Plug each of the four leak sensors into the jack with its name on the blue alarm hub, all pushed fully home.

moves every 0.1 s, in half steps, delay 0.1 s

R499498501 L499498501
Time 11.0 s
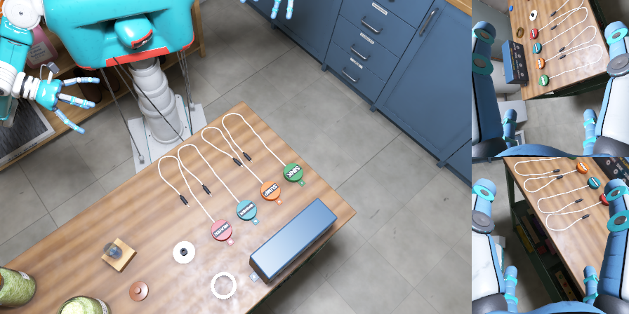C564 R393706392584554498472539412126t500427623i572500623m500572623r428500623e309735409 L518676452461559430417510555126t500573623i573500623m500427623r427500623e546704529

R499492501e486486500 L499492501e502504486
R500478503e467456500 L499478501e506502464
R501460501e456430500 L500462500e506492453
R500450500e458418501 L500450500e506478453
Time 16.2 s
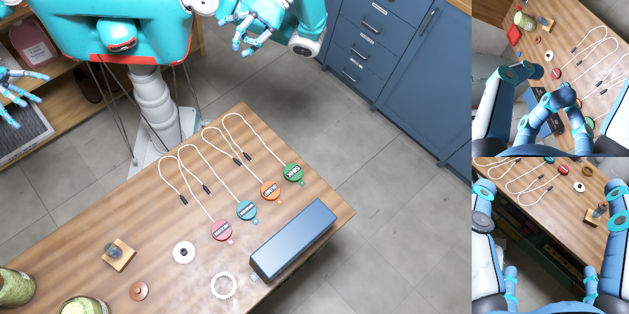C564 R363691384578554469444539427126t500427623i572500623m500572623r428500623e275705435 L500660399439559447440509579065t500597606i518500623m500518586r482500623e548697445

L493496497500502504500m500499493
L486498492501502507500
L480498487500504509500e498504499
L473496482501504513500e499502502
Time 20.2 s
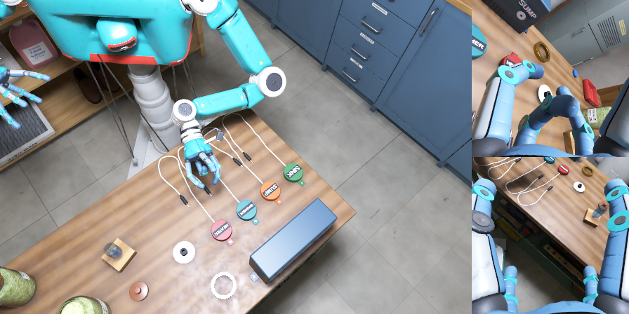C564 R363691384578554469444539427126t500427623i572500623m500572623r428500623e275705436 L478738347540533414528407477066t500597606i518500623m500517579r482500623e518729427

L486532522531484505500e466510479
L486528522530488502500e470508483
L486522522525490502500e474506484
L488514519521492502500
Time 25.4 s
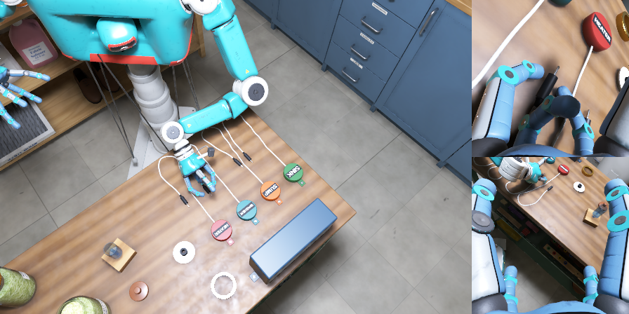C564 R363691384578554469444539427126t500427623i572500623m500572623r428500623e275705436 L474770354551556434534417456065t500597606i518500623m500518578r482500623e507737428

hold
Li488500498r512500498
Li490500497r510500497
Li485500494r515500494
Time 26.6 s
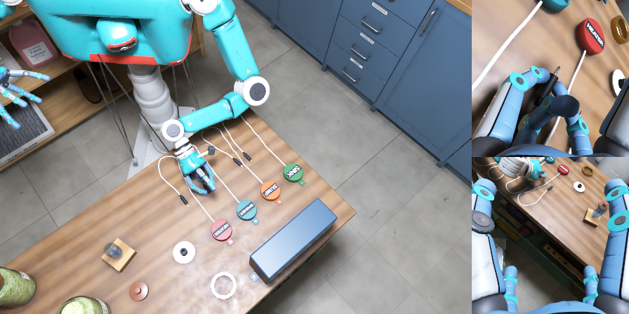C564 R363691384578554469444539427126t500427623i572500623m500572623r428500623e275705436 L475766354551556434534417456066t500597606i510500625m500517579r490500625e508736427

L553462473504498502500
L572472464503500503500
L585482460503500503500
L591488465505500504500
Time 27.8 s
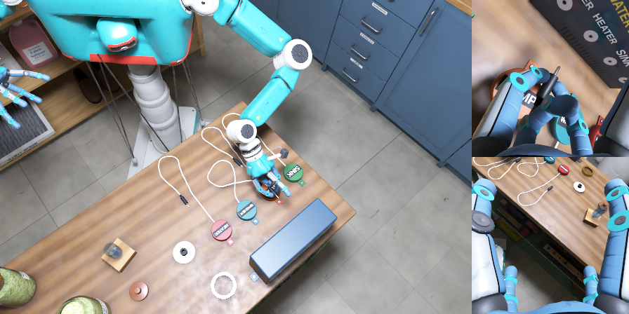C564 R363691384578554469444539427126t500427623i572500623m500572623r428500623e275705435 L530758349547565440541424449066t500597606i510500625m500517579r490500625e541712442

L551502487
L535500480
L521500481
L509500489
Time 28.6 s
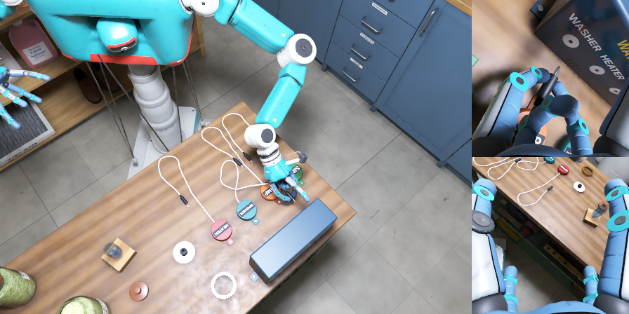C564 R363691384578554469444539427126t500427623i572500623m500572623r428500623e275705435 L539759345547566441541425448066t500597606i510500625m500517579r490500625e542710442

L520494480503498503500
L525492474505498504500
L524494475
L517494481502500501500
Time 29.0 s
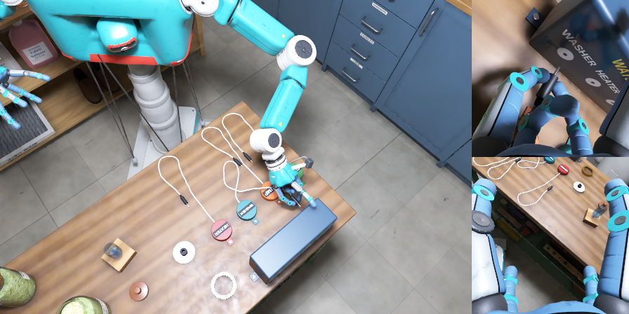C564 R363691384578554469444539427126t500427623i572500623m500572623r428500623e275705435 L543758341546569444544427447066t500597606i510500625m500517579r490500625e542709439

L509500489
L506502492
L503504493
L503500493
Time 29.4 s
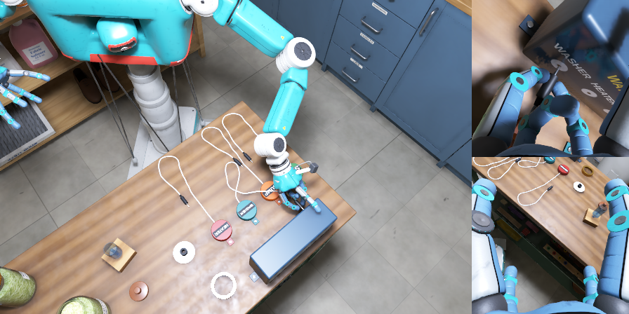C564 R363691384578554469444539427126t500427623i572500623m500572623r428500623e275705435 L546759338546569444544428446066t500597606i510500625m500517579r490500625e540709436

L504498495
L503496497
hold
hold
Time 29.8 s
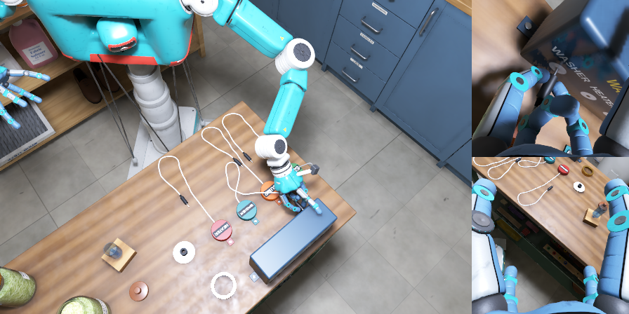C564 R363691384578554469444539427126t500427623i572500623m500572623r428500623e275705435 L546759337546569444544428447066t500597606i510500625m500517579r490500625e540709435

L503498497
L504496495
L505496493
L505496493
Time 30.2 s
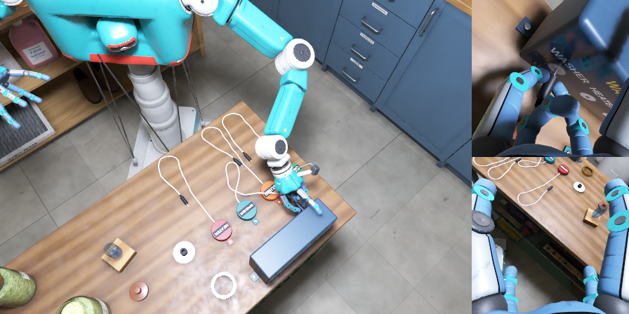C564 R363691384578554469444539427126t500427623i572500623m500572623r428500623e275705435 L546759337546569444544428446066t500597606i510500625m500517579r490500625e540709435

hold
hold
Li502500499r498500499
Li510500500r491500500
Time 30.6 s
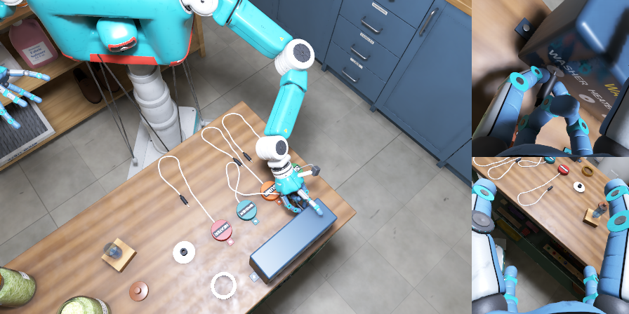C564 R363691384578554469444539427126t500427623i572500623m500572623r428500623e275705435 L547759336546569444544428446066t500597606i511500625m500517579r490500625e540709435

Lr491500500
L502498501i510500500r490500500
Li503500500r496500500
Li499500499r499500499
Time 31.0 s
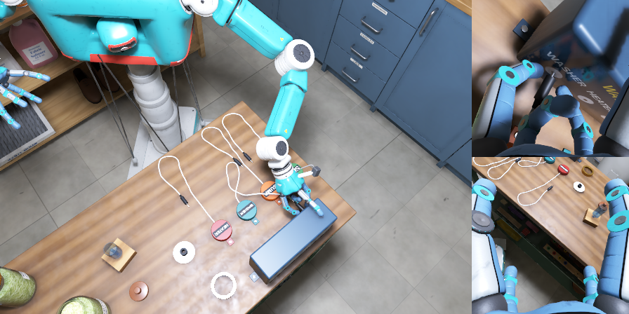C564 R363691384578554469444539427126t500427623i572500623m500572623r428500623e275705435 L547759336546569444544428447066t500597606i521500624m500517579r481500624e540709435

hold
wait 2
L498498506496500498500
L491498511493498495500
L486500518492498494500
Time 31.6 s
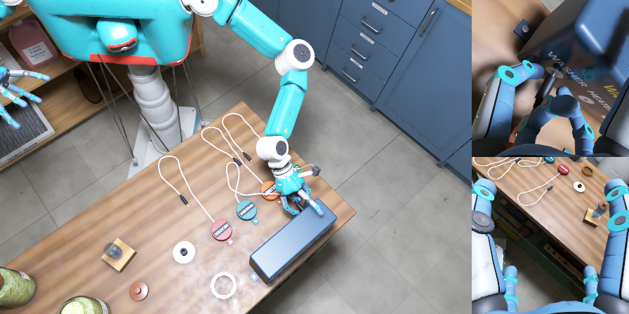C564 R363691384578554469444539427126t500427623i572500623m500572623r428500623e275705435 L547759336546568443543427447066t500597606i518500624m500517579r481500623e540709435

L482502521492500494500
L486502518492500492500
L491500511492500492500
hold
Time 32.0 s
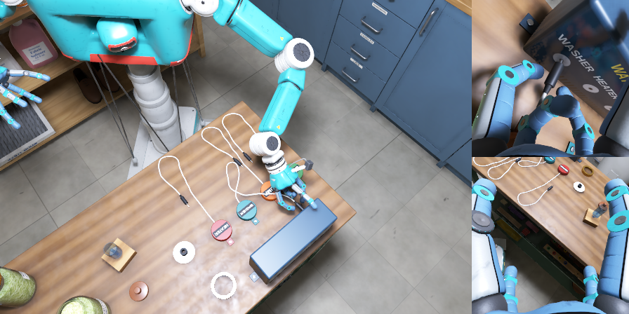C564 R363691384578554469444539427126t500427623i572500623m500572623r428500623e275705435 L543759340550562439539421453066t500597606i518500624m500517579r481500623e540712439

L499498502
hold
hold
Li487500497r512500498
Li483500493r516500494
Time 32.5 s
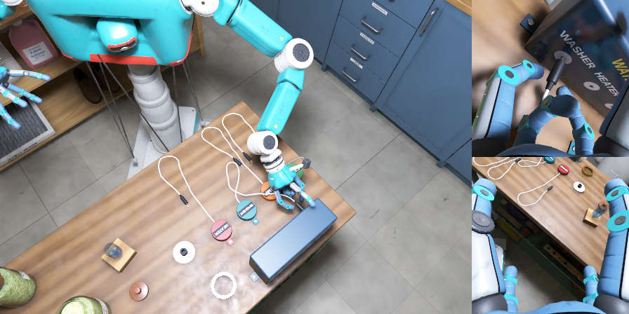C564 R363691384578554469444539427126t500427623i572500623m500572623r428500623e275705435 L543760340551560439538420453066t500597606i517500623m500517579r483500623e540712439

Li483500492r516500493
Li483500490r517500491
Li483500488r518500488
Li483500488
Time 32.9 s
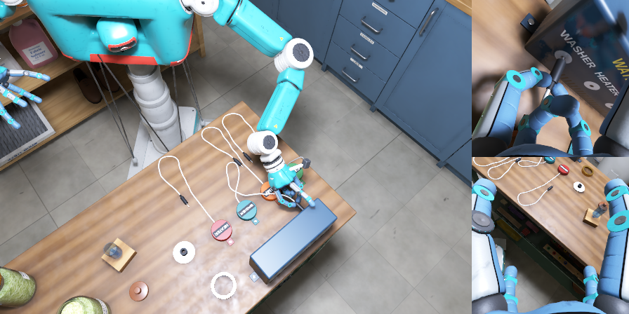C564 R363691384578554469444539427126t500427623i572500623m500572623r428500623e275705435 L543760340551560439538420453066t500597606i508500620m500517579r491500621e540713439

Lr517500488
hold
hold
L504498495
L508498491
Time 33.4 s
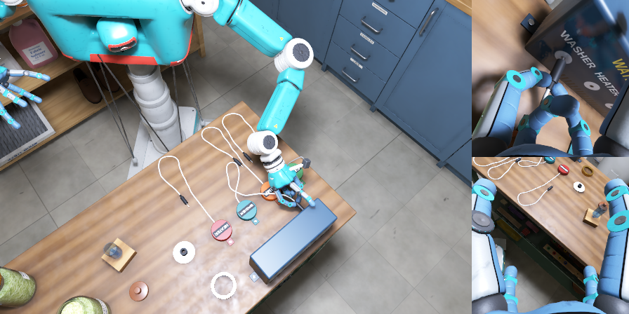C564 R363691384578554469444539427126t500427623i572500623m500572623r428500623e275705435 L543760340551560439539420453066t500597606i508500620m500517579r492500621e540713439

L510496487
L513496486
L513496484
L513498484
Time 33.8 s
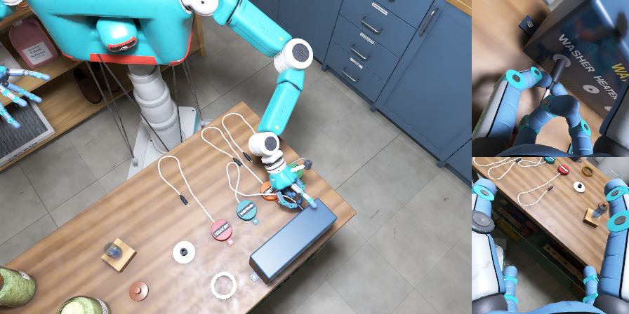C564 R363690385578554469444539427126t500427623i572500623m500572623r428500623e275705435 L544760339551561439539421453066t500597606i508500620m500517579r492500620e540712438

L513496484498500499500
L515496480
hold
L514496482
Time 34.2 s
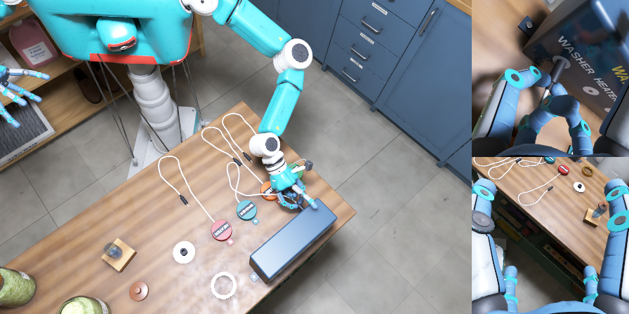C564 R363690385578554469444539427126t500427623i572500623m500572623r428500623e275705435 L544760339551561439539421453066t500597606i509500619m500517579r492500619e539712438

L508496491
L503496499
L500496500
hold
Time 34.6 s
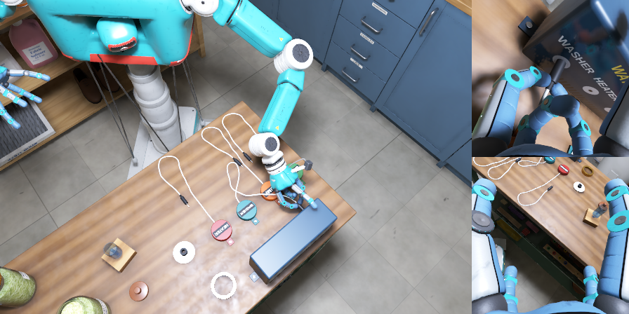C564 R363691384578554469444539427126t500427623i572500623m500572623r428500623e275705435 L544760339551560439539420454066t500597606i508500620m500517579r492500620e540712438

hold
hold
Li497500496r502500497
Li509500499r491500499
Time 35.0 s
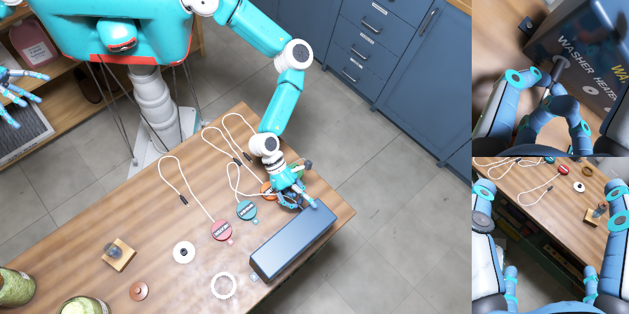C564 R363691384578554469444539427126t500427623i572500623m500572623r428500623e275705435 L544760339551560439539420454066t500597606i509500620m500517579r492500620e540712438

hold
Li509500499r491500499
Li510500501r490500501
Li505500503r495500503
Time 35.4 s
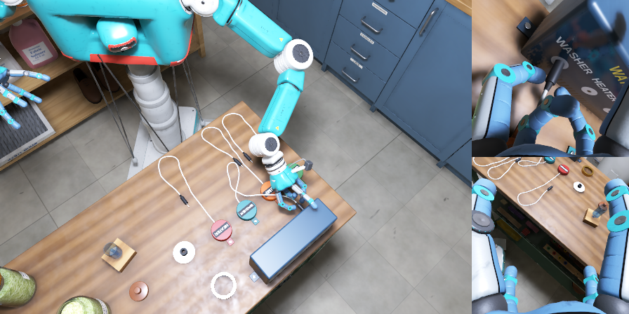C564 R363691384578554469444539427126t500427623i572500623m500572623r428500623e275705435 L544759339551560439539420454066t500597606i518500618m500517579r483500618e540712438

Li501500504r499500504
Li497500503r502500503
Li497500502r502500502
hold
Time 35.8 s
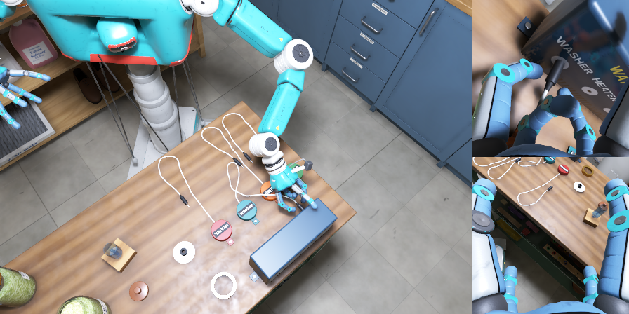C564 R363691384578554469444539427126t500427623i572500623m500572623r428500623e275705435 L544760339551560439539420454066t500597606i519500622m500517579r481500622e540712438

hold
hold
L493484510
L484470521
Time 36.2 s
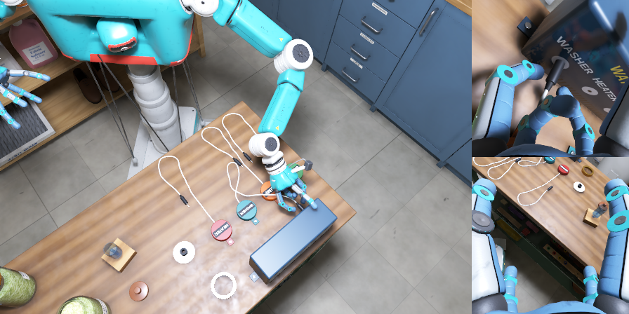C564 R363691384578554469444539427126t500427623i572500623m500572623r428500623e275705435 L544759339551560439539420454066t500597606i518500623m500517579r481500623e540712438

L473462536500498500500
L459460550
L445470561498496499500e506504527
L436480568499496497500e500516526
